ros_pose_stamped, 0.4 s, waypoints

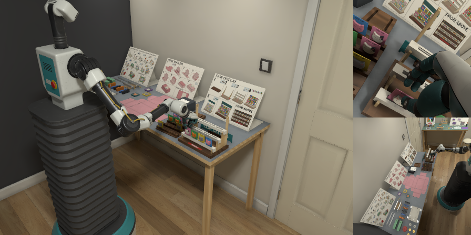R 478 -436 914, 10 13 -99, 99 -5 10, 14, tips 15 32 124, 24 61 125, 6 61 126, -10 40 62, -22 39 56. Base. Camera -744 -1406 1798, 67 58 -47, 66 -76 0
pose: {position: {x: 0.4778, y: -0.4362, z: 0.9141}, orientation: {x: -0.718, y: -0.691, z: -0.081, w: 0.012}}
gripper: {position: 0.0141}
thumb: {thumb_x: 0.0148, thumb_y: 0.0321, thumb_z: 0.1244}
index: {index_x: 0.0236, index_y: 0.0612, index_z: 0.1252}
middle: {middle_x: 0.0064, middle_y: 0.0613, middle_z: 0.1256}
ring: {ring_x: -0.0100, ring_y: 0.0400, ring_z: 0.0620}
little: {little_x: -0.0216, little_y: 0.0391, little_z: 0.0558}
base: {forward: 0.0000, left: 0.0000, turn_left: 0.000}

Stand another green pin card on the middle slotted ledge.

pose: {position: {x: 0.5124, y: -0.3794, z: 0.9314}, orientation: {x: -0.714, y: -0.696, z: -0.075, w: 0.018}}
thumb: {thumb_x: 0.0148, thumb_y: 0.0322, thumb_z: 0.1244}
index: {index_x: 0.0241, index_y: 0.0617, index_z: 0.1253}
middle: {middle_x: 0.0063, middle_y: 0.0621, middle_z: 0.1259}
ring: {ring_x: -0.0100, ring_y: 0.0400, ring_z: 0.0653}
little: {little_x: -0.0207, little_y: 0.0391, little_z: 0.0589}
base: {forward: 0.0000, left: 0.0002, turn_left: 0.000}
